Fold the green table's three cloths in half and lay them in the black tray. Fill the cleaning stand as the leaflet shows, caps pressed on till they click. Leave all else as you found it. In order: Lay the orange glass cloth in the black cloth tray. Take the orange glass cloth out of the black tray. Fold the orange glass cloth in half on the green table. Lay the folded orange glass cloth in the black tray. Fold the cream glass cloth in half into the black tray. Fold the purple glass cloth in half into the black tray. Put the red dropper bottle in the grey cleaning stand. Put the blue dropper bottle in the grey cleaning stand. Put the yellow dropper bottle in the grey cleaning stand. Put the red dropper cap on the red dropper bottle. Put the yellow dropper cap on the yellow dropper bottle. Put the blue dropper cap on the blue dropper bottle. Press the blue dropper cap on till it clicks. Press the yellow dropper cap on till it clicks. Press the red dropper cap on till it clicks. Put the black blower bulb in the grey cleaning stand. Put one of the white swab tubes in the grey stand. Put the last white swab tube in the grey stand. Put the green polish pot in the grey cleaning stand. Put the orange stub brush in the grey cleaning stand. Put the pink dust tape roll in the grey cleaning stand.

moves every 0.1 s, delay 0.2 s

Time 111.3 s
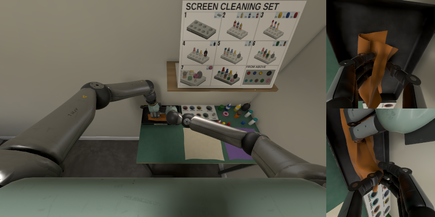C554 R517672368500574567500433574000t500495643i523504645m500511648r477504645e596612286 L492687373514599506499495600025t500521645i523479647m500479646r477479647e444576318 E500554

L499499496t500494500i500505500m500504500r500505500
L499499496t500494500i500505500m500504500r500505500
Lt500494500i500505500m500504500r500505500
L500499498t500494500i500505500m500504500r500505500
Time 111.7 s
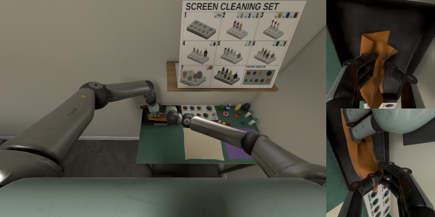C554 R517672368500574567500433574000t500495643i523504645m500511648r477504645e596612286 L492688372514599506499494600014t500515645i523485647m500483646r477485647e443576318 E500554

Lt500494500i500505500m500504500r500505500
L500499498t500494500i500505500m500504500r500505500
Lt500494500i500505500m500505500r500505500
Lt500494500i500506500m500505500r500506500
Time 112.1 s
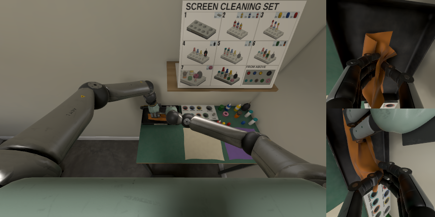C554 R517672368500574567500433574000t500495643i523504645m500511648r477504645e596612286 L492688372514599506499494600003t500509645i523490647m500488646r477490647e442576318 E500554

Lt500495499i500506500m500506500r500506500
Lt500497499i500506500m500505499r500506500
Lt500492497i500503499m500506498r500503499
Lt500489495i500504498m500508497r500504498
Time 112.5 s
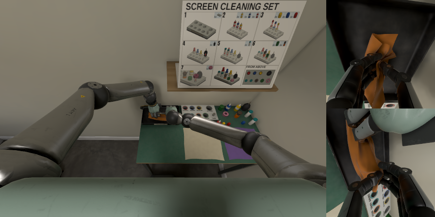C554 R517672368500574567500433574000t500495643i523504645m500511648r477504645e596612286 L492688372514599506499495600001t500506647i523496647m500488648r477496647e442576318 E500554

Lt500487494i500504497m500509496r500504497
hold
hold
Lr500502499
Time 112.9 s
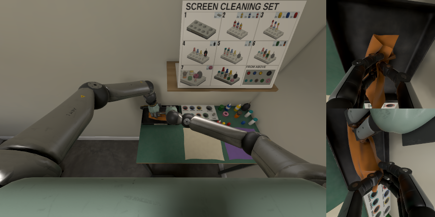C554 R517672368500574567500433574000t500495643i523504645m500511648r477504645e596612286 L492688372514599506499495600000t500505646i523499646m500487648r477499646e442576318 E500554

Li500501500
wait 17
R500498499 L499498498
R499494497 L497493497502500497500
R498490495 L495487496504499493500
R497485493 L493480493506498489500t500490495
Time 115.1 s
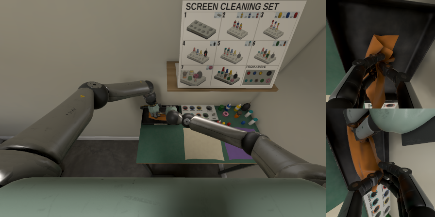C554 R517671367500574567500433574000t500495643i523504645m500511648r477504645e596612286 L492687372515599506499494600000t500504646i523501645m500487648r477500646e442576318 E500554

R497481491499500499500 L492474491508497486500
R497481489498500500500 L492472489510497486500
R498481488498500500500 L493471488510497487500
R499481489 L495471487510496490500
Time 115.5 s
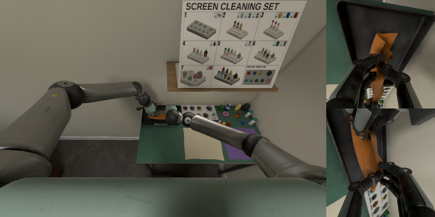C554 R516665364500575566499434575000t500495643i523504645m500511648r477504645e597613285 L489678369530594517494484599000t500504646i523502645m500486648r477500646e422573315 E500554

R500482489498500500500 L496470487511495492500
R500483487 L496471485511495493500e467494481
R500484486498501500500 L496472483511495494500m500511497e470494481
R500484486498501499500 L496474482509495496500e476496483
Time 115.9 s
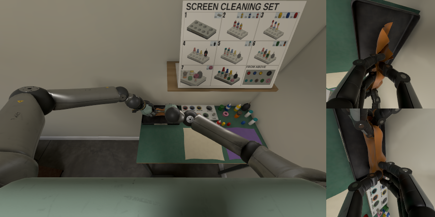C554 R516657360499577564500436577000t500494643i523504645m500511648r477504645e595618279 L487665365541585534485469594000t500504646i523502645m500486648r477499646e401571306 E500554

R500486484498500499500 L496476481507496497500e480496485
R500486484498500500500 L498477479505497498500
R501486484498500500500 L499478477505497499500
R501488484498500499500 L499480477505498499500
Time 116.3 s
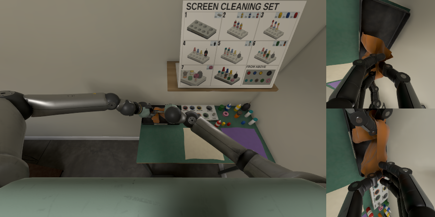C554 R515650353499579562499438579000t500494643i523505645m500511648r477504645e591623273 L486654357543577547477459588000t500504646i523502645m500486649r477498646e390568299 E500554

R501490485 L499484479504498499500
R501492488499501500500 L500488483
R502495492499501500500 L500492488502499500500
L501496494
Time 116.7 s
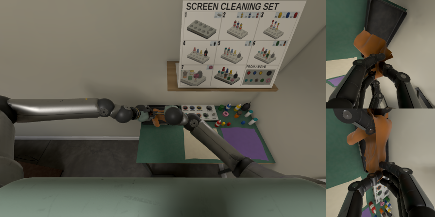C554 R515645347499580560499440580000t500494643i523505646m500511648r477504645e587627266 L486646348542573554473454584000t500504646i523502645m500486649r477497647e384567294 E500554

R501500499 L500499497
L500499499
hold
hold
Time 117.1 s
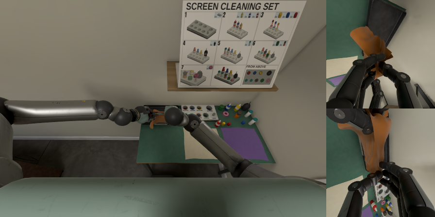C554 R515644345500581559500441581000t500494643i523505646m500511648r477504645e586628265 L486644346541573555472452583000t500504646i523502645m500486649r477497647e383567293 E500554

hold
hold
hold
hold
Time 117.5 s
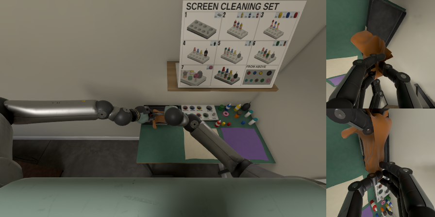C554 R515644345500581559500441581000t500494643i523505646m500511648r477504645e586628265 L486644346541573555472452583000t500504646i523502645m500486649r477497647e383567293 E500554

hold
hold
hold
hold
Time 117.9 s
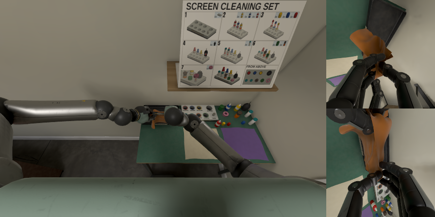C554 R515644345500581559500441581000t500494643i523505646m500511648r477504645e586628265 L486644346541573555472452584000t500504646i523502645m500486649r477497647e383567293 E500554

hold
hold
hold
hold
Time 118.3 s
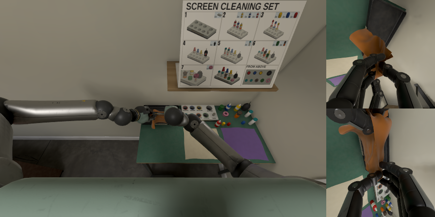C554 R515644345500581559500441581000t500494643i523505646m500511648r477504645e586628265 L486644346541573555472452583000t500504646i523502645m500486649r477497647e383567293 E500554

hold
B493500500
B479500501
B464500501
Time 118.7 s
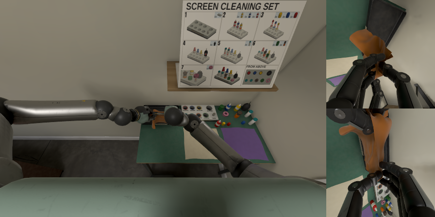C554 R515644345500581559500441581000t500494643i523505646m500511648r477504645e586628265 L486644346541573555472452584000t500504646i523502645m500486649r477497647e383567293 E500554

B453500501
B449500501
B452500501
B461500501
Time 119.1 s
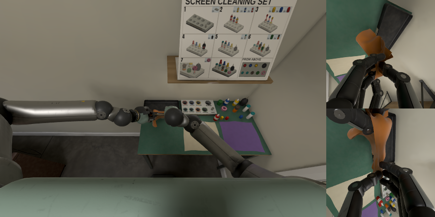C554 R515644344500581559500441581000t500494643i523505646m500511648r477504645e586628267 L486644345541573555472452583000t500504646i523502645m500486649r477497647e383567295 E500554

B476500501
hold
hold
hold
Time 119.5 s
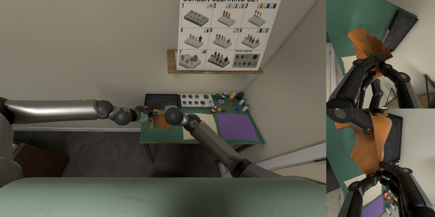C554 R515644347500580559500441580000t500494643i523505646m500511648r477504645e585628268 L486644347541572556472452583000t500504646i523502645m500486649r477497647e383567296 E500554

hold
hold
hold
hold
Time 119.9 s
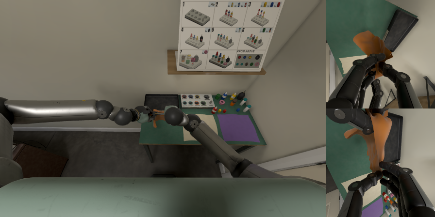C554 R515645345500581559500441581000t500494643i523505646m500511648r477504645e585628264 L486645346541573555472453584000t500504646i523502645m500486649r477497647e383567292 E500554

hold
hold
hold
R501499498 L501499498
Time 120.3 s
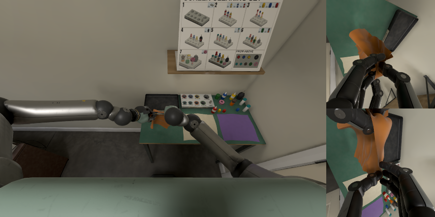C554 R515644346500581559500441581000t500494643i523505646m500511648r477504645e586628265 L486644346541573555472452583000t500504646i523502645m500486649r477497647e383567293 E500554

hold
hold
hold
hold
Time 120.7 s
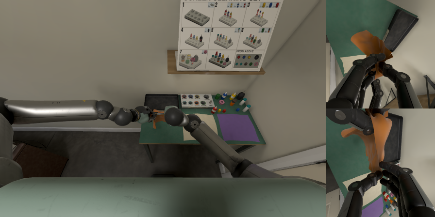C554 R515644345500581559500441581000t500494643i523505646m500511648r477504645e586628265 L486644346541573555472452583000t500504646i523502645m500486649r477497647e383567293 E500554

hold
hold
hold
hold
